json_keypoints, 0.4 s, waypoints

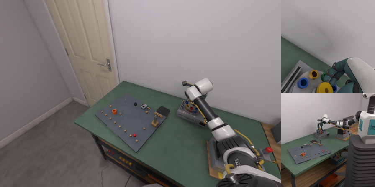R 462 -610 994, -1 0 -100, 55 -84 0, 41, tips 15 19 124, 24 75 125, 6 75 125, -10 41 64, -22 40 58. Base. Head -22 38. Camera 75 -39 1524, 72 -29 -62, -38 -93 0
{"arm": {"points": [462.2, -610.1, 1113.5, 444.8, -584.8, 993.6, 478.3, -635.7, 993.4], "thumb": [14.6, 18.8, 123.9], "index": [23.8, 74.7, 125.2], "middle": [6.2, 74.7, 125.0], "ring": [-10.0, 40.8, 64.0], "little": [-21.9, 39.7, 58.1]}, "base": [0.0, 0.0, 0.000], "head": [-0.385, 0.663]}

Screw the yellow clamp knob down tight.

{"arm": {"points": [461.9, -610.2, 1115.1, 431.8, -603.5, 995.1, 491.6, -616.5, 995.0], "thumb": [14.6, 19.0, 123.9], "middle": [6.1, 74.2, 125.0], "ring": [-10.0, 39.8, 65.9], "little": [-21.3, 38.7, 59.7]}}
